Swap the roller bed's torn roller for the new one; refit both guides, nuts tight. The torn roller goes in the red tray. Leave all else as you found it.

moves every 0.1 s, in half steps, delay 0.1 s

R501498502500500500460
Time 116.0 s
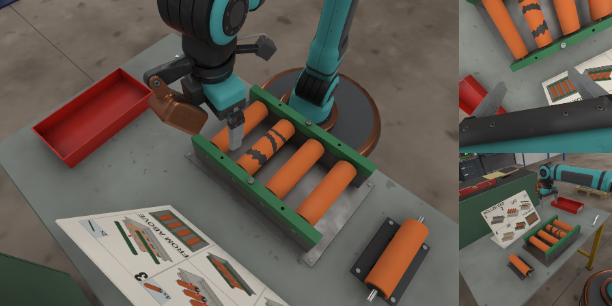C560 R494609329500600500556500417110

R512502507500512500460
R530506516500530500460
R561516530500558500460
R592524542500586500465
R613532549500606500500
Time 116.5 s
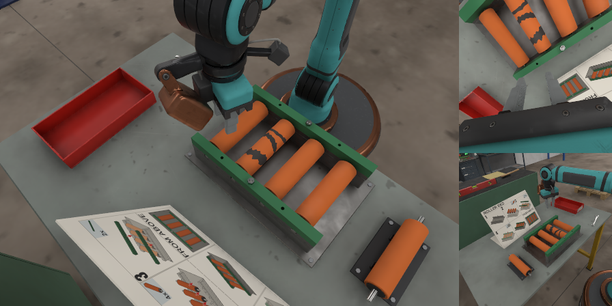C560 R500611332500600500538500407025

R622536554500618500500
R623536556500620500500
R623538556500620500500
R623538556500620500500
R620544555500620500500
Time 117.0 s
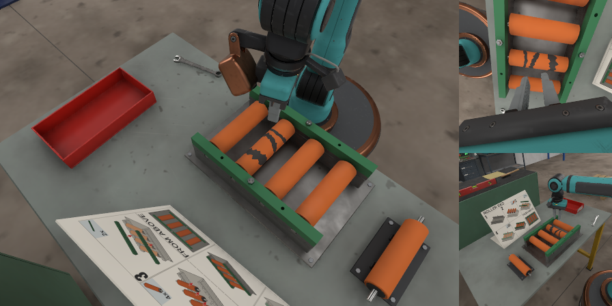C560 R526619343500600500455500411022

R615550553500618500500
R592554542499602498500
R560552527499578498500
R529538513499548498500
hold
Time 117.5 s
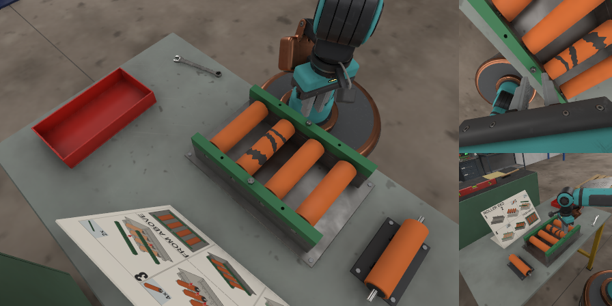C560 R545630352500600500406499465022

hold
hold
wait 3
R504496503
hold
hold
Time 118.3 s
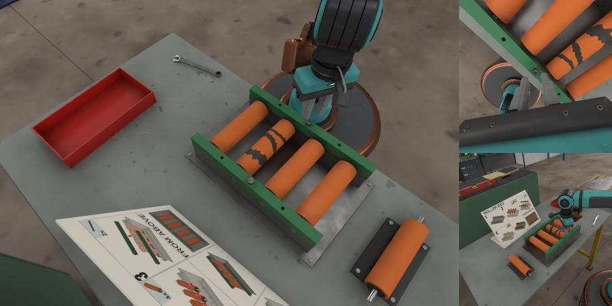C560 R546632352500600500404500471022

hold
R501520502500502500500
R499540503
R499552503
R501546502
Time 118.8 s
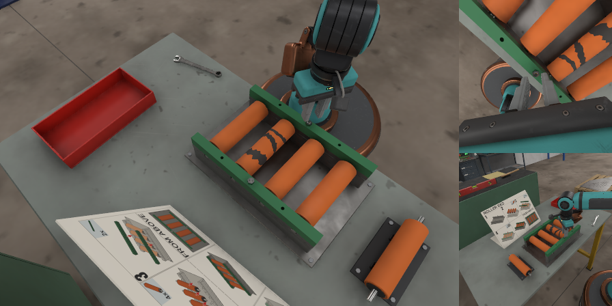C560 R546636352500600500404500472022

R501528502
hold
hold
hold
R501498502500454500478
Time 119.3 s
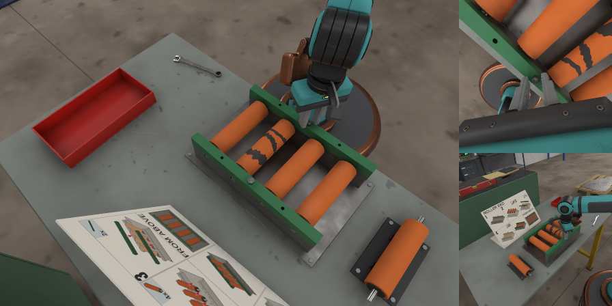C560 R546641352500600500404500472022

R501498502500408500500
R501498502500370500500
R503498501500360500500
R503498501500358500500
R503498501500360500500
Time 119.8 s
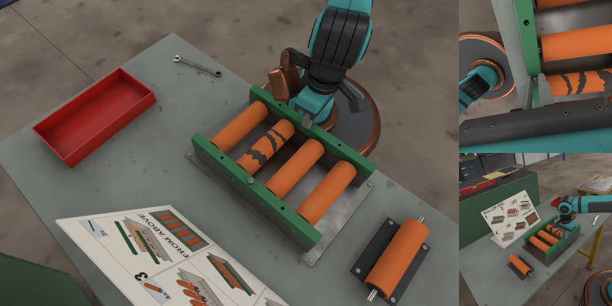C560 R546641352500600500447500415012

R503498501500360500500
R504498503500360500500
R504498503500358500500
R504498503500358500500
R504498503500358500500
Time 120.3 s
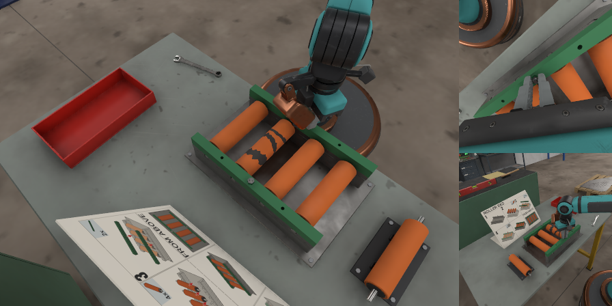C560 R546641352500600500546500411012

R502498504500360500500
R502498504500360500500
R503498505500360500500
R503498505502360499500
R503498505503360501500
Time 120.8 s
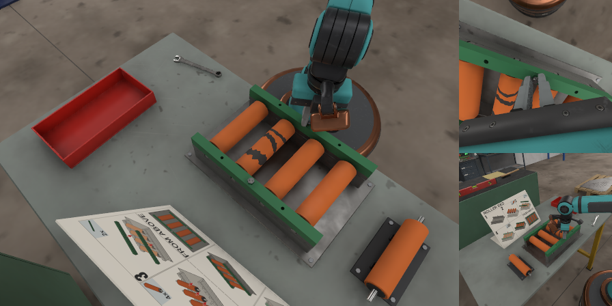C560 R546641352500600499600500495012

R502498504503360501500
R500498504501358502500
R500498504501358502500
R500498504501358502500
R500498504503360501500
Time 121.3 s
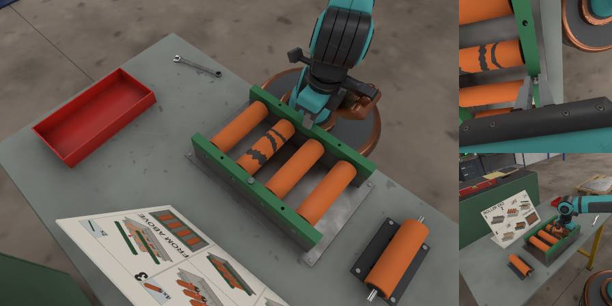C560 R546640352500600499555501583012

R500498504503360501500
R499498503501360502500
R499498503501360502500
R499498503501360502500
R499498503501366502500
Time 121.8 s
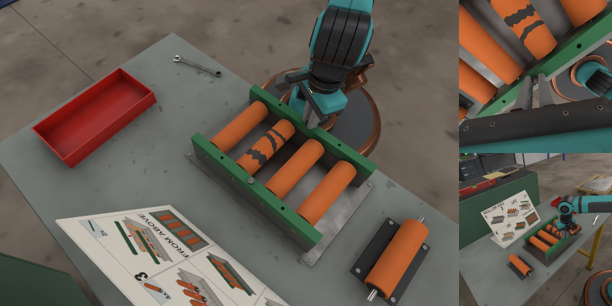C560 R546640352500600499457501590012

R499498503501404502500
hold
hold
hold
hold
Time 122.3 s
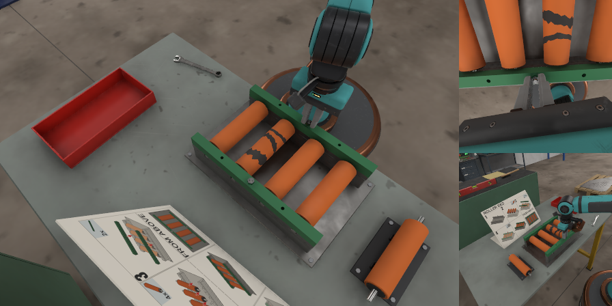C560 R546640352500600500417500556012

R500498500500546500510
R500498500500592500508
R501498502500630500500
R501498502500640500500
R502498504500642500500
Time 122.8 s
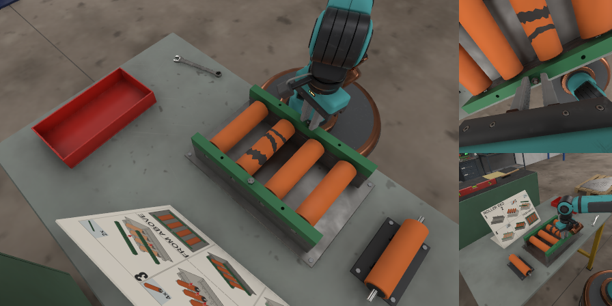C560 R546640352500600500455500589020

R501498502500642500500
R501498502500640500500
R501498502498640501500
R501498502498640501500
R501498502498642501500
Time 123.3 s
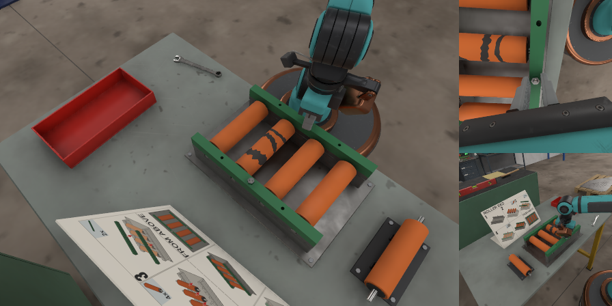C560 R546640352500600500554500584020

R501498502498642501500
R501498502498642501500
R501498502498640501500
R501498502499640498500
R501498502499640498500
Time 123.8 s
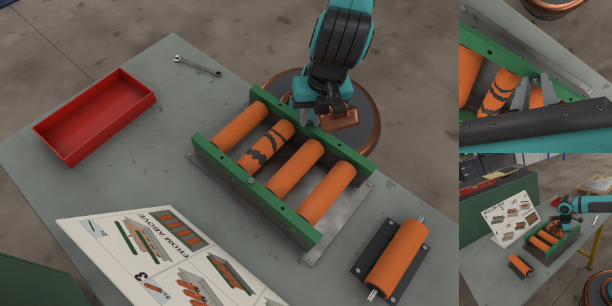C560 R546640352499600500600501495020

R501498502500640500500
R503498501498640501500
R503498501499642503500
R501498502498642501500
R501498502500642500500
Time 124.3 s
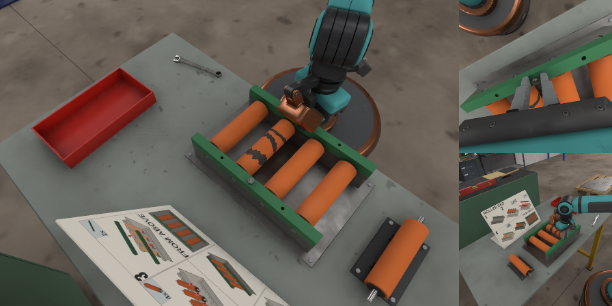C560 R546641352500600500547500412020

R501498502500640500500
R501498502500640500500
R501498502500640500500
R501498502500640500500
R501498502500638500500
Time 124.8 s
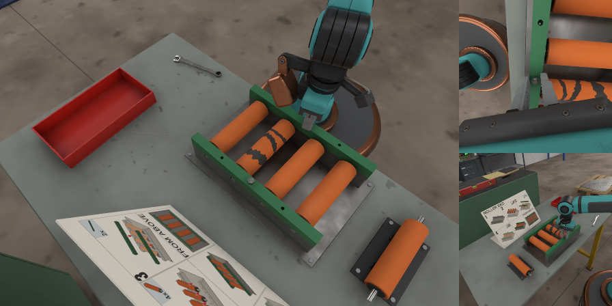C560 R546641352500600500448500415020

R503498501500604500500
R501498502500560500500
hold
R501498502
hold
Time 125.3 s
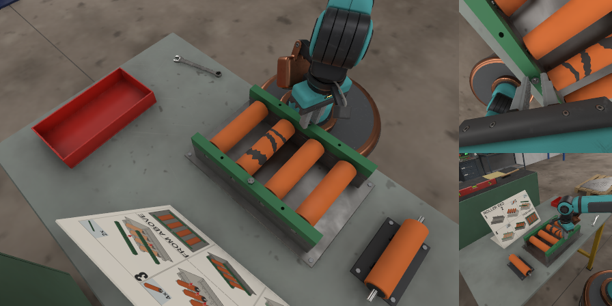C560 R546641352500600500410500457020

R503496501500496500480
R501496502500462500500
R501498502500416500500
R502498504500378500500
R502498504500364500500
R502498504500360500500
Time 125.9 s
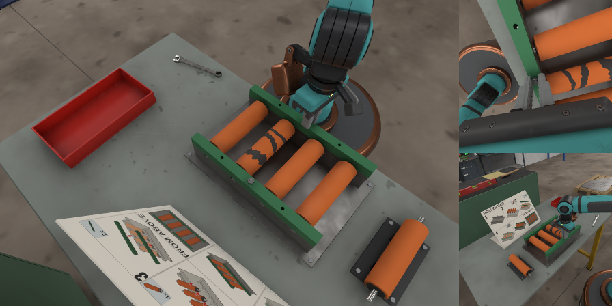C560 R546640352500600500432500427012

R502498504500360500500
R502498504500358500500
R502498504500360500500
R502498504500358500500
R502498504500360500500
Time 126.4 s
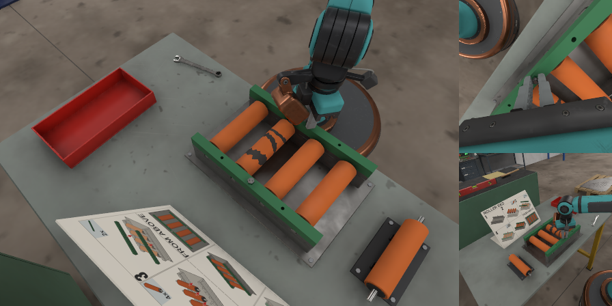C560 R546640352500600500529500404012

R502498504500358500500
R502498504500360500500
R502498504500358500500
R502498504500360500500
R502498504501360502500
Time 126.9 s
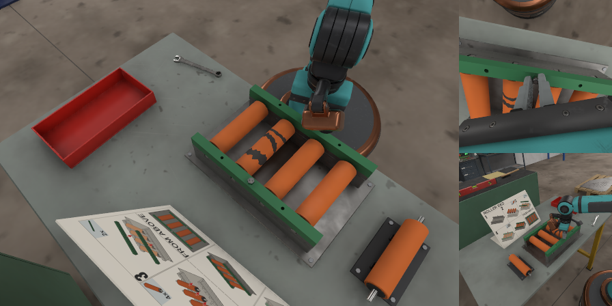C560 R546640352500600499597500476012

R502498504501360502500
R502498504502358499500
R502498504502358499500
R502498504503358501500
R502498504503360501500
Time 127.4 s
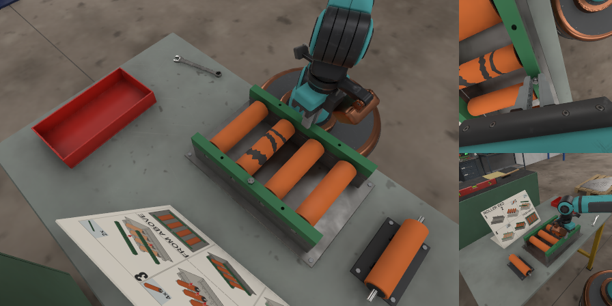C560 R546640352500600499570501572012

R502498504503360501500
R502498504503360501500
R502498504503358501500
R502498504503358501500
R502498504503360501500
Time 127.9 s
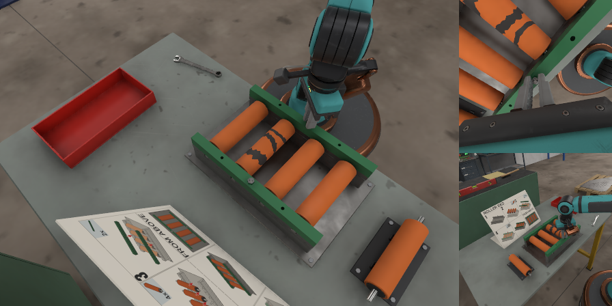C560 R546640352500600499474501597012

R502498504501388502500
R502498504501434502500
hold
hold
hold
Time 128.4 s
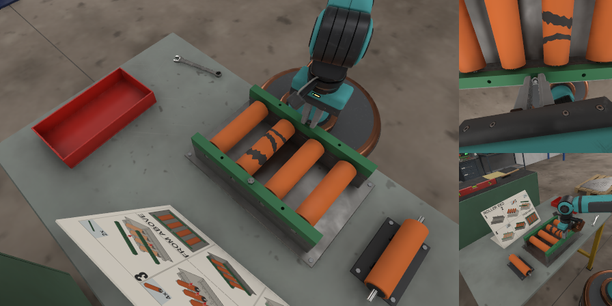C560 R546640352500600499417500556012

R501498502502508499510
R501498502502546499508
R501498502500590500500
R501498502500626500500
R502498504500638500500
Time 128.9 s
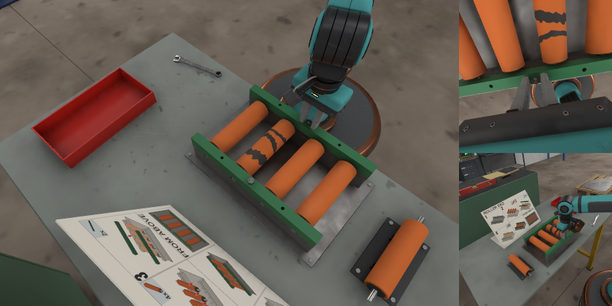C560 R546640352500600500431500572020

R501498502500642500500
R501498502500640500500
R501498502498642501500
R501498502498640501500
R501498502498642501500
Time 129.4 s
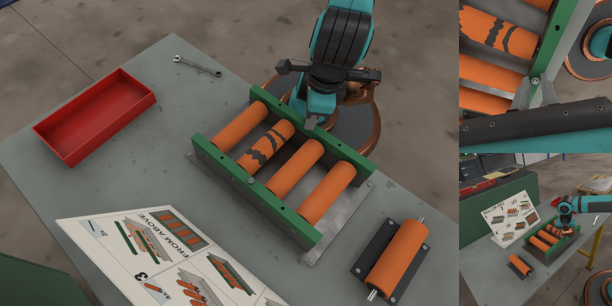C560 R546640352500600500526500597020

R501498502499640498500
R501498502499640498500
R501498502498640501500
R501498502498642501500
R501498502498642501500
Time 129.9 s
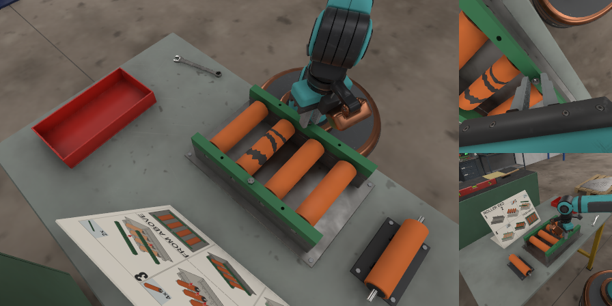C560 R546640352500600500596500527020

R501498502500642500500
R503498501500640500500
R503498501500640500500
R502496504498640501500
R502496504498640501500
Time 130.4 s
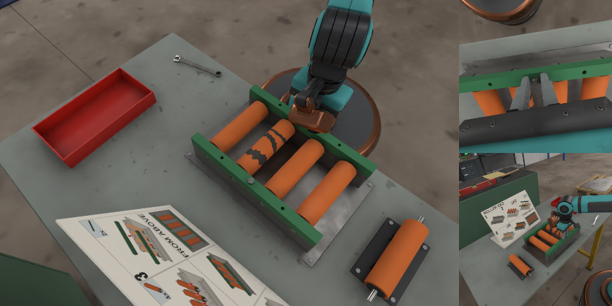C560 R546640352500600500572500430020

R501498502500640500500
R501498502500642500500
R500498500500642500500
R501498502500642500500
R503498501500640500500
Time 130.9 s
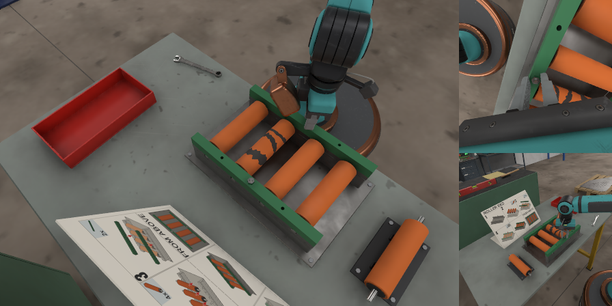C560 R546640352500600500476500403020

R501498502500638500500
R501498502500604500500
R501498502500558500500
hold
hold
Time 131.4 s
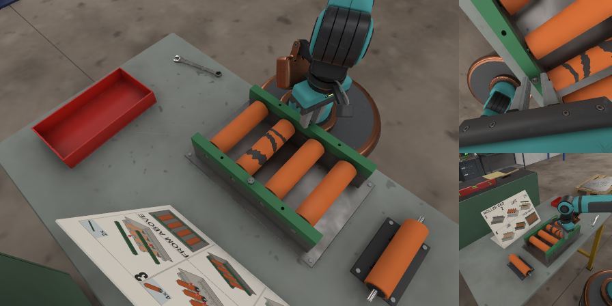C560 R546640352500600500411500455020

hold
R501498502500454500480
R501498502500408500500
R501498502500370500500
R501498502500360500500
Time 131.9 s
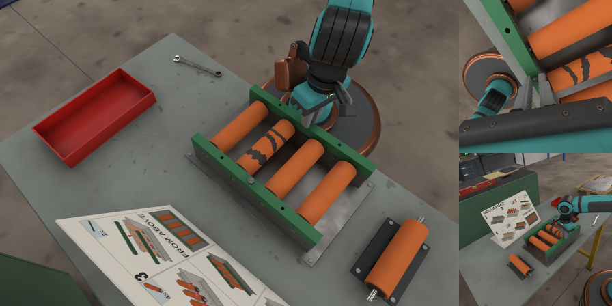C560 R546640352500600500421500439012

R501498502500360500500
R502498504500360500500
R502498504500360500500
R502498504500358500500
R502498504500358500500
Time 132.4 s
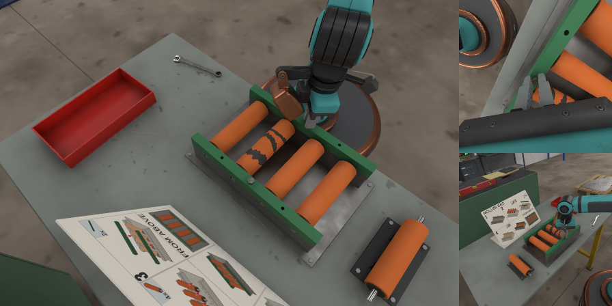C560 R546640352500600500512500401012

R502498504500358500500
R502498504500360500500
R502498504500360500500
R502498504500360500500
R502498504500358500500
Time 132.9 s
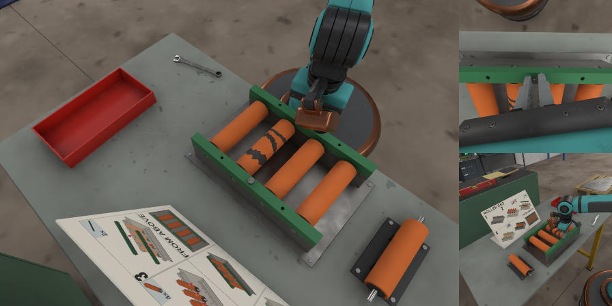C560 R546640352500600500592500460012

R502498504500358500500
R502498504501360502500
R502498504501360502500
R502498504501360502500
R502498504503358501500
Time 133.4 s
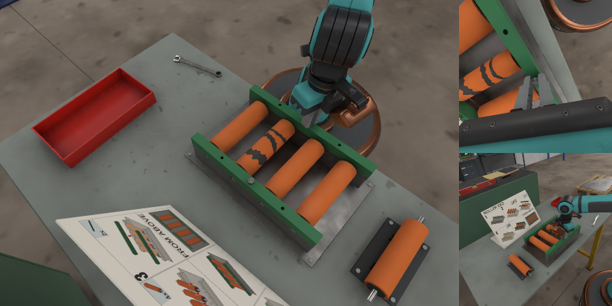C560 R546640352500600499581501559012

R502498504503358501500
R502498504503360501500
R502498504503360501500
R501498502503360501500
R501498502503358501500
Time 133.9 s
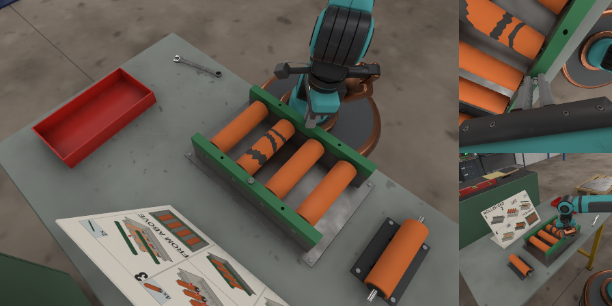C560 R546640352500600499490501600012

R501498502503362501500
R501498502501396502500
R501498502500442500500
hold
hold
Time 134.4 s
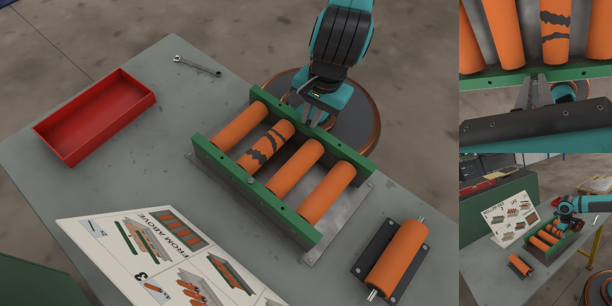C560 R546640352500600499418500558012

hold
R501498502500546500510
R501498502500592500508
R501498502500630500500
R501498502500638500500
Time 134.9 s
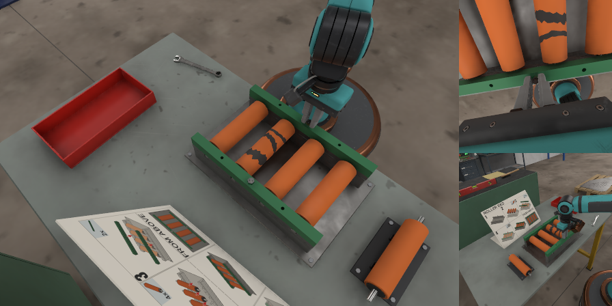C560 R546640352500600500431500572012

R501498502500640500500
R501498502500640500500
R501498502500642500500
R501498502498642501500
R501498502498642501500
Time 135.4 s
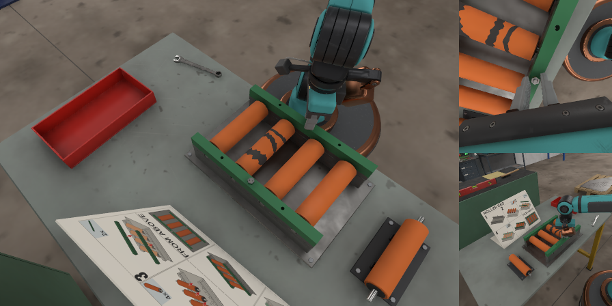C560 R546640352500600500526500597020

R502498504498640501500
R502498504497640499500
R501498502497640499500
R501498502497642499500
R501498502500642500500
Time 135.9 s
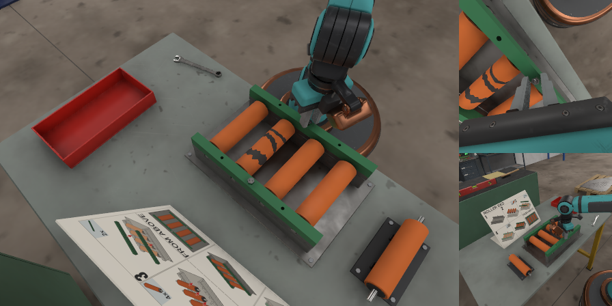C560 R546640352500600500596500527020

R501498502500642500500
R501498502500640500500
R501498502500640500500
R503498501500640500500
R503498501500640500500
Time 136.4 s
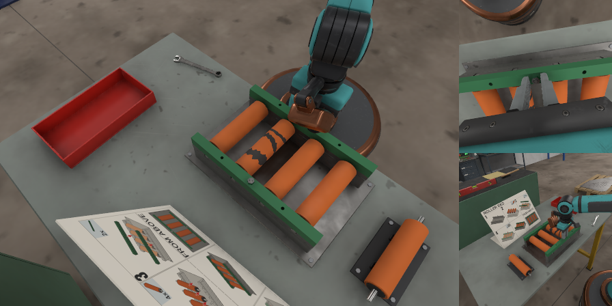C560 R546640352500600500572500430020

R503498501498640501500
R501498502498642501500
R501496502500642500500
R501498502500642500500
R501498502500640500500
